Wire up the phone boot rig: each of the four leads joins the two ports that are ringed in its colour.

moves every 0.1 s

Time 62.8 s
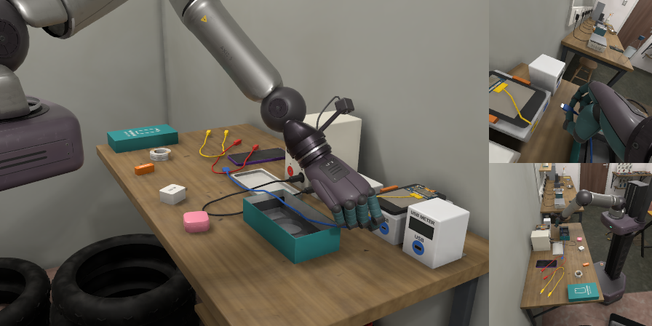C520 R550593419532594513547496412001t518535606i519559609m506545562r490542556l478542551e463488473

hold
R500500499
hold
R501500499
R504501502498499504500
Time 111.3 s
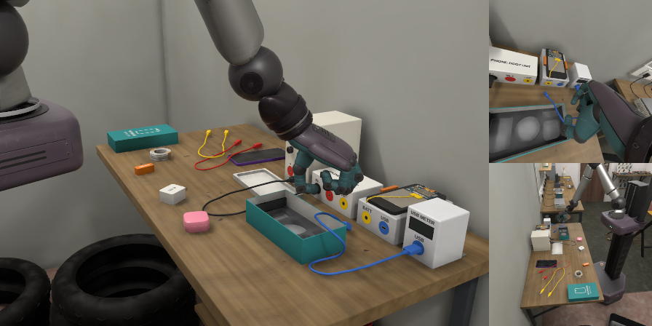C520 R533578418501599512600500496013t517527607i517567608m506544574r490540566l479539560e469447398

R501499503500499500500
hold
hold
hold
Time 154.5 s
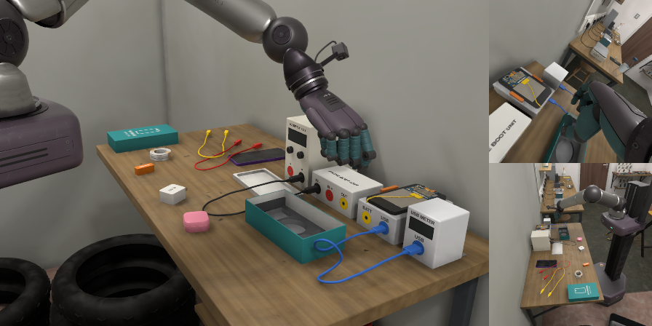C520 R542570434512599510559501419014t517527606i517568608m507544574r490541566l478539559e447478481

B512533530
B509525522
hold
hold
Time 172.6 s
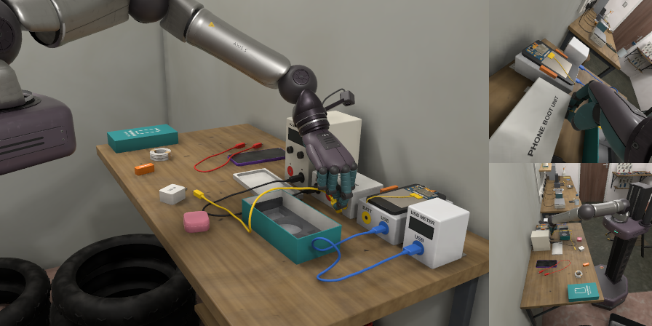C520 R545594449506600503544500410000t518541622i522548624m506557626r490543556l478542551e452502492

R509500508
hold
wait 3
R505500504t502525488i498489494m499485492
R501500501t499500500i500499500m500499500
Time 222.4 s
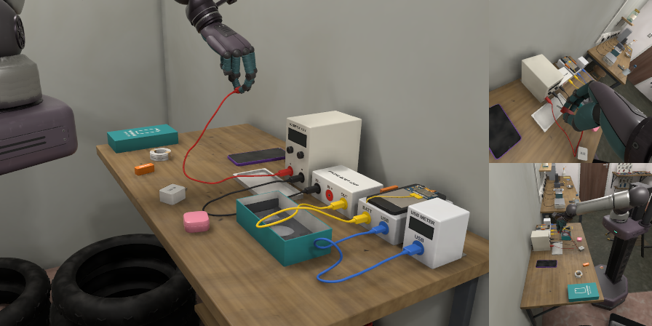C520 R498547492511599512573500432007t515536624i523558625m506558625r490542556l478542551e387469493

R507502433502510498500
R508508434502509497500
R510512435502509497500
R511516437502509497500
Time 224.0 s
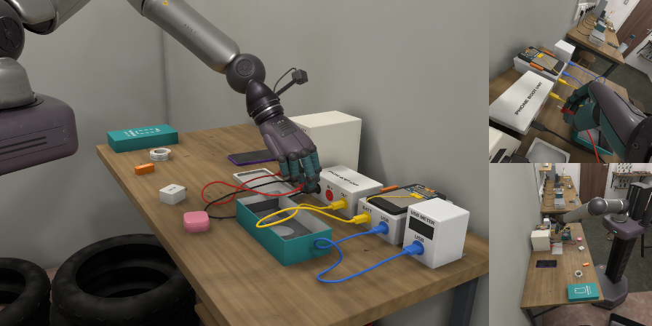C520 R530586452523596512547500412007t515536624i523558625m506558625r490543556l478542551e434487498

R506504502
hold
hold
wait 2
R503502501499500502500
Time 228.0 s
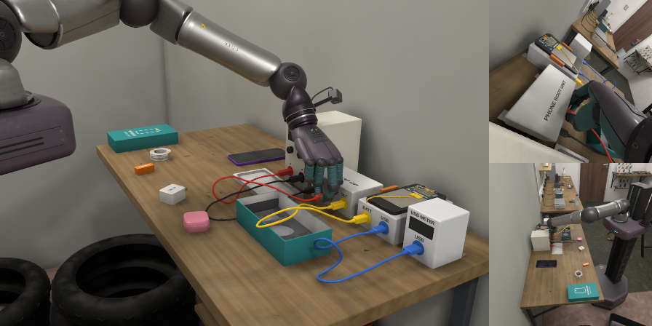C520 R540594458502600501546500411005t510538623i523557625m505558625r490543556l478542551e446504496

R505499504t509536480i497481491m500482490
R501499500t503514495i499493497m500493497
R500499500t500499500i500501500m501501500
R500499500500499500500t500497500i499503500m502503500
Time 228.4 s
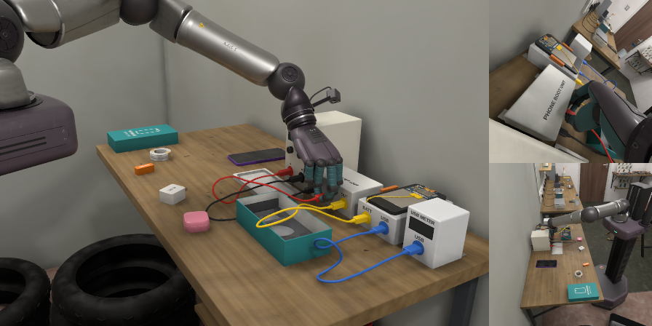C520 R539594458503600501547500412009t510536624i523559625m505560625r490543556l478542551e445503497

R497500499501505498500t500496500i500505500m501505500
R492500496501511496500
R488501494502515494500i500503500m500502500
R485501493503517493500t501498500i500501500m500499500r500499502l500499502
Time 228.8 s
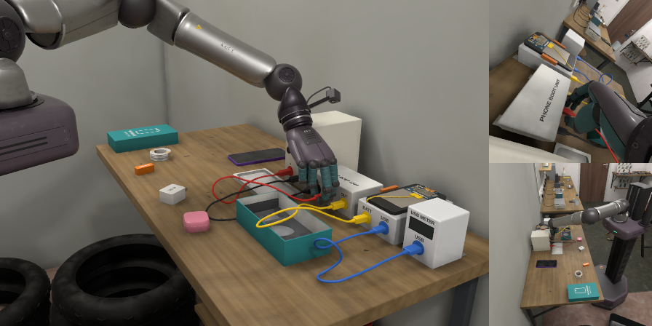C520 R537594457508600502535499406016t511533623i523563625m505564625r490543556l478542551e443504498

R485502494503518493500t503498500m501499500r500497504l500498503
R486501494502518492500t503498501i501500500r500498506l501497504
R486501495501516493500t503499501r500499504l501499505
R487501495501513494500r500500502
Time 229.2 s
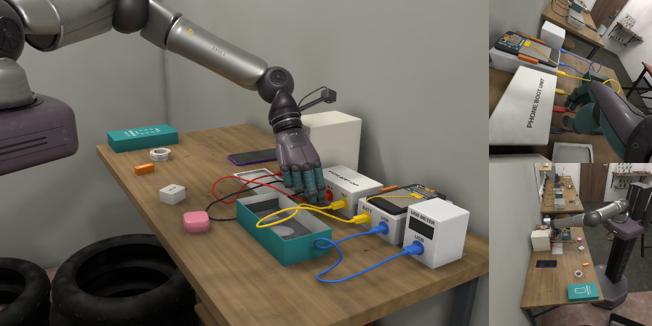C520 R533595455518598502515500401017t514530624i524563625m506563625r490541562l479539557e439507500

R491501496501509497500r500500502l500500503
Rr500500502
Rr500500502
R500500499500500500500r500500502l501500501
Rr500500502
hold
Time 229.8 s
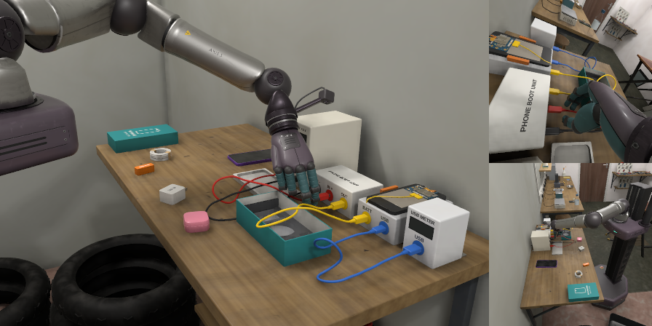C520 R531595455520598502510500400017t514530624i524563625m506563625r490540565l479539559e437508501

hold
R499500499
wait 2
Rt501505500i500496500m500496500
hold
Rt500505500i500495500m500496500
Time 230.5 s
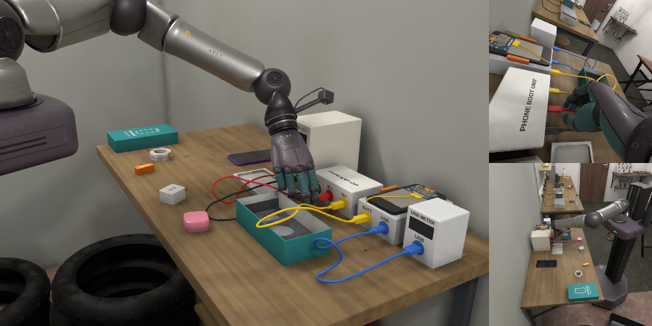C520 R531595455520598502510500400010t515535624i524560625m506559625r490540566l479539559e437508501

R500500500t500505500i500495500m500496500
R502500501t500504500i500495500m500496500
R504500503t500505500i500495500m500495500
R505499503t500505500i500495500m500495500
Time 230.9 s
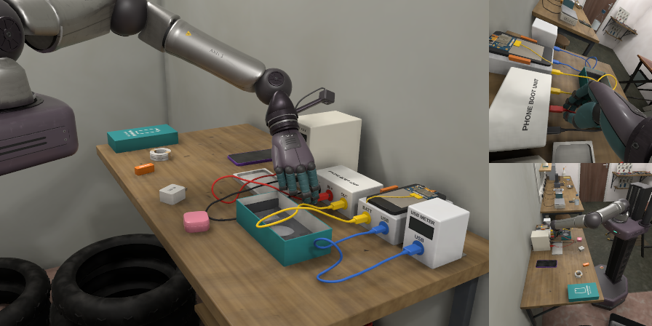C520 R532595455520598502510500400001t515539625i524554626m506556626r490540566l479539559e438509501

R506499504t500505500i500494500m500495500
R507499504t500506500i499499500m500494500
R508499505i499499499m500493499
R510499507t501506499m500492498
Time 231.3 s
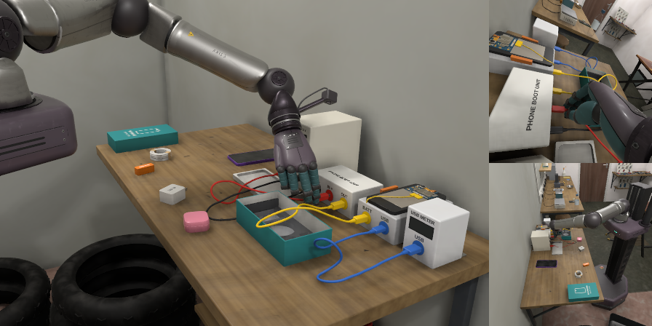C520 R533595456519598501509500400000t513542625i524556627m507553627r490540566l479539559e439509500

R511499507t504520491i497484495m499488493r500500499l500500499
R510499507t507540478i493472488m497478486r500500497l500500497
R510498507t512551464i489465482m496471479
Rt513549466r500500497
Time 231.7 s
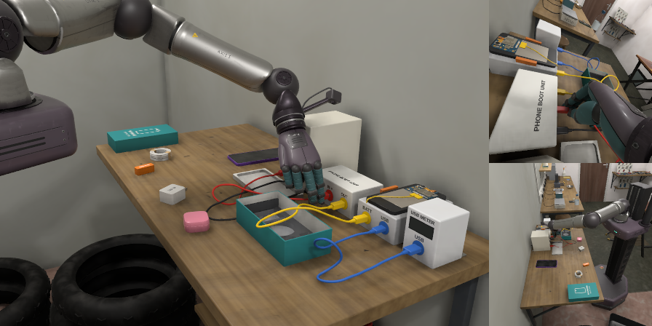C520 R535596457519598501508500400000t509550622i526555627m507555628r490540563l479539557e440510500

Rr500500497l501501498
Rt513543468i488468483l501501498
Rr500500497l501501498
Rl500500498
Rr500501497l500500498
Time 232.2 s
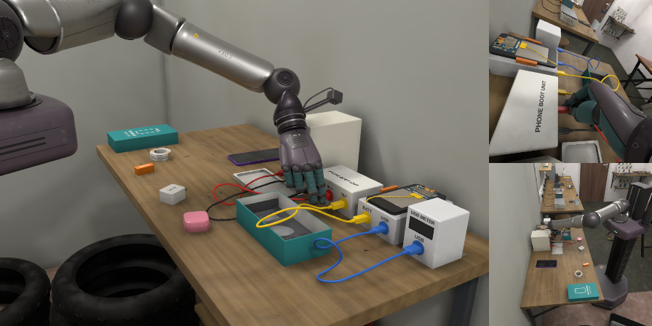C520 R535596457519598501508500400000t510551622i526555627m506556628r490540559l479540554e441511499

R507497507l500500498
R509497507r500501498l500501498
R510497507
R511497508r500501499l500501499
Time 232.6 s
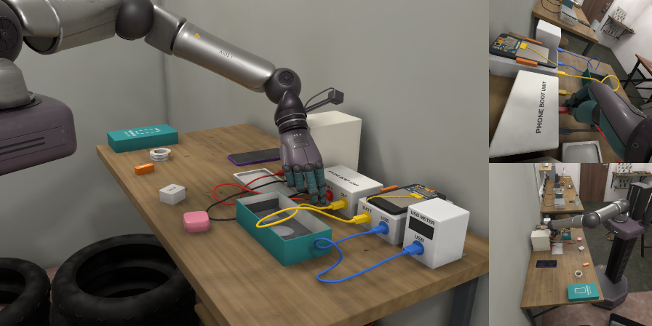C520 R536596456519598501507500400000t509551622i526554627m506556628r490541557l478541552e441511499

R511497508t514543469l500501499
Rr499501499
Rr499501499
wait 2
R511497509
R513497510
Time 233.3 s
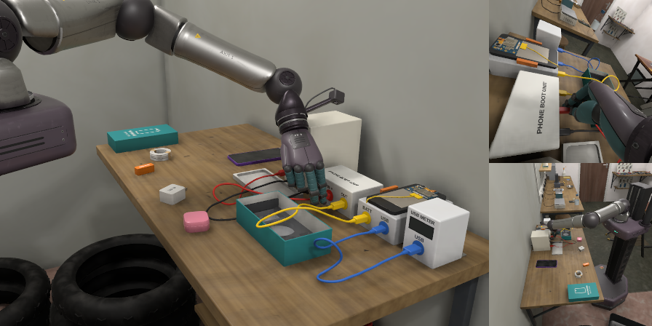C520 R536596457519598501507499400000t508552622i526554627m506556629r490543556l478542551e442511499

R514497511
R515497512
hold
R514497511
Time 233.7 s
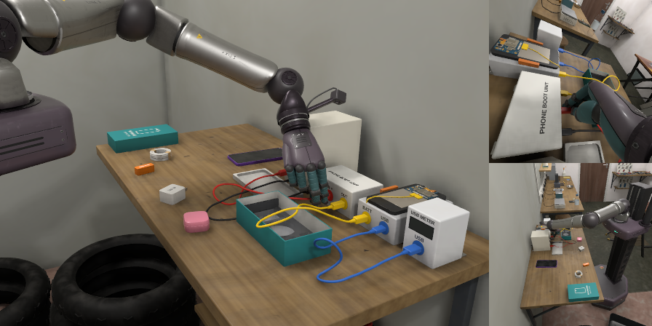C520 R537596457519598501507499400000t504554620i526554627m506557629r490543556l478542551e443511498

hold
R512496510t519540471
hold
R510496509t520539472i490471485m497470480
R505498505t516526484i492477489m498477485r500499502l500499501
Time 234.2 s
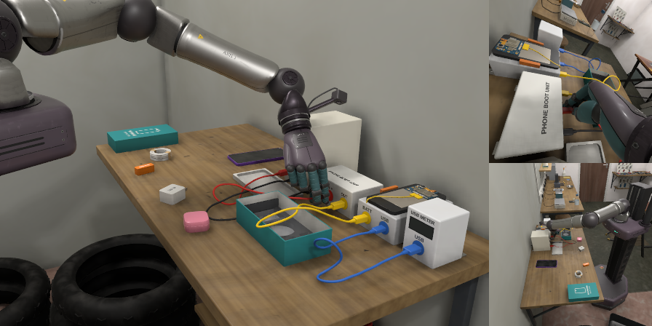C520 R537596457519598501507500400000t502555619i526554627m506556628r490543556l478542551e443512498

R500500500t513501499i497494497m499494494r500498507l501499503
R499500499t511480504i499508499m500506497r500498506l501497506
R499499500t511476505i498510499m500507498l501498507
R495498498500498498500t512474504i499510498m500505498r500500502e492500504
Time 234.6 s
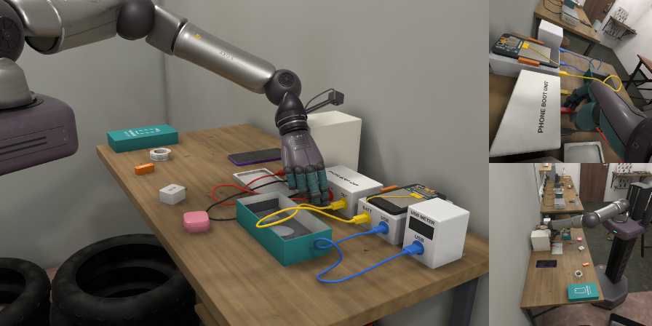C520 R536596456520598502509500400005t505541621i524561626m506562626r490540562l479539557e441511499

R490497497500497497500t515477504i499505500r500500502e485499507
R486497496501497496500t517482502i500501500r500500502
R484498493501497496500t504497501i500499500r500500502l500500501
R488499495501497497500t499502501r500500502
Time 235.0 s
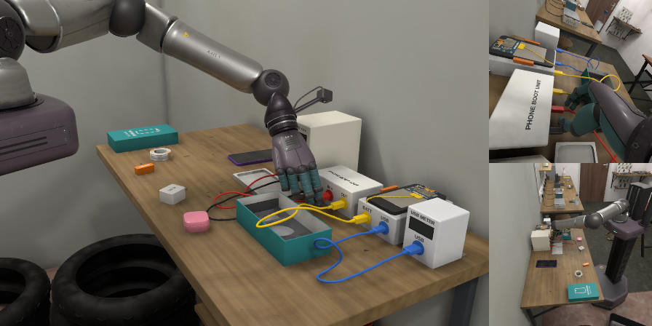C520 R532595455524597504512501401025t521524624i524564625m506563625r490540565l478539559e436509501

Rt495504501i500499500
Rt496505500
hold
hold
R500499499t499506500i500495500m500496500
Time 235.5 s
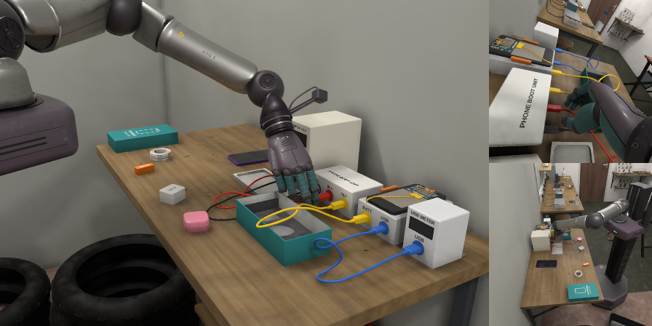C520 R531595455525597504514500401019t516529625i524563625m506563625r490540566l478539560e435509502

R501499499499501501500
Rt500505500i500495500m500496500
R501499499t500505500i500494500m500496500
R501499499500500500500t500505500i500495500m500496501
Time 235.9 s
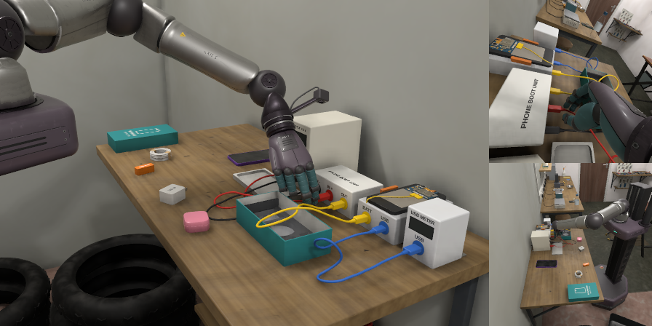C520 R531595455524597503513500401008t515535625i524557626m506559625r490540566l478539560e435509502

Rt500505500i500494500m500496501
R501499499t500506500i500494500m500495500
R501499500t500506500i500494499m500494499
Rt500508499i499493498m500494499
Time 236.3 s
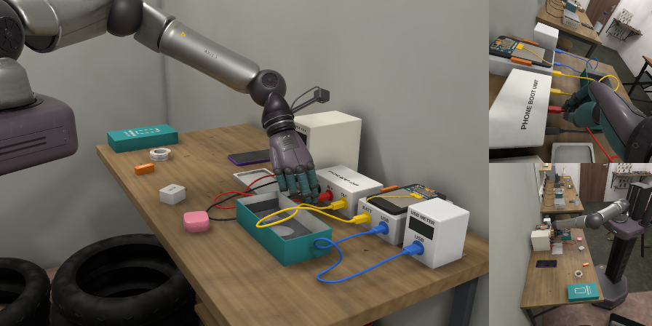C520 R532595455524597503513500401000t515539626i525553626m506555626r490540566l478539560e435509502

Rt500503499i499497499m500493499
Rm500492499
Rt502524490i496487495m499489493r500500499l501500499
Rt505543477i493478490m498482487r500500497l501500497
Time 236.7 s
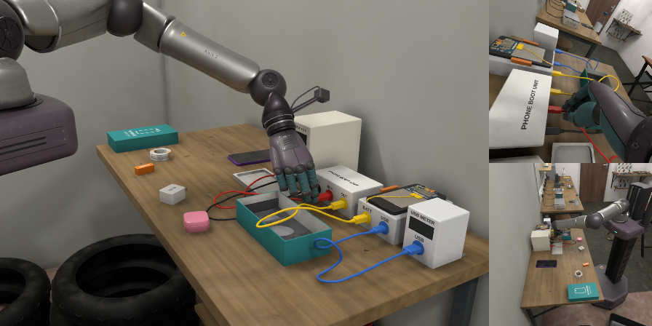C520 R532595455524597503513500401000t515538626i525552626m507551627r490540566l479539560e435509502

Rt509554463i491471484m497475481
Rt509552464r500500497
Rt509543471i493481489m498478485r500500497l501500497
Rt509545468i493480488m498476484
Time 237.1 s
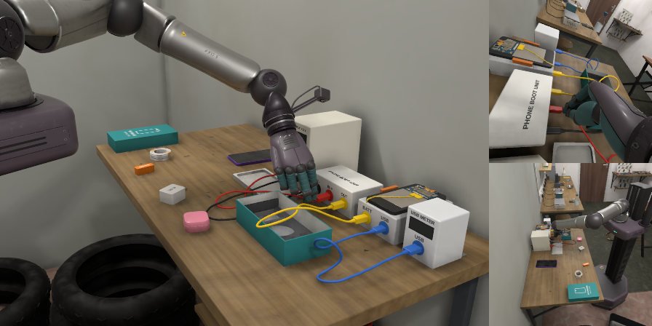C520 R532595455524597503513500401000t513545624i523546624m506552625r490540562l479539556e435509502

Rt510546466i492479487m498475483r500500497
Rr500501497l500500498
Rl500500498
R498501501i492479487r500501498l500501498
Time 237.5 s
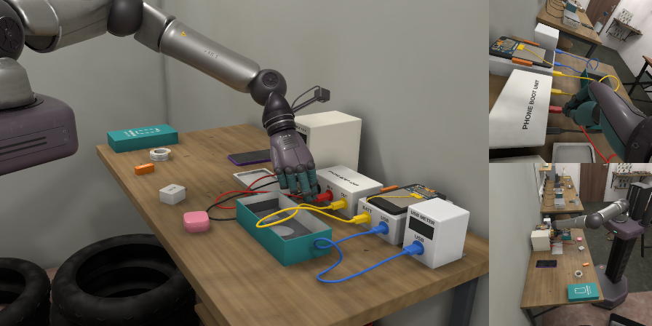C520 R532595455524597503513500401000t513545624i523545624m506551625r490541558l479539553e435509502

R497501503r500501498
R499500504l500501499
R502500504r500501499l500501499
R504500505r500501499
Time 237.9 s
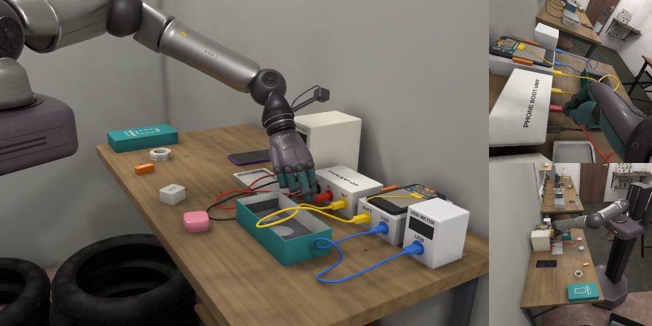C520 R532595456524597502512499401000t513545624i523545624m506552625r490542557l478541552e435509502

R506500506l500501499
R508500508r499501499
R510499509
R512499510t510546466
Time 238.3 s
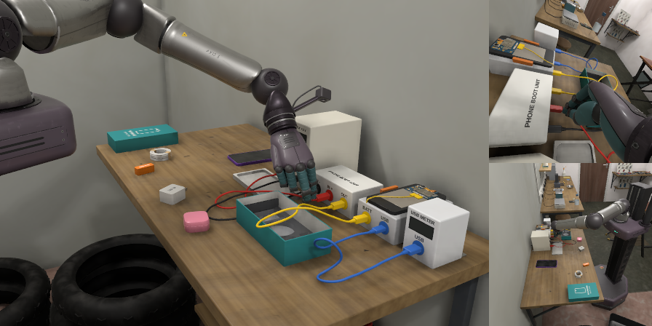C520 R532595456523597502511499401000t513546623i523545624m506552625r490543556l478541551e436510501

R514499511
hold
R513500511
R512500511
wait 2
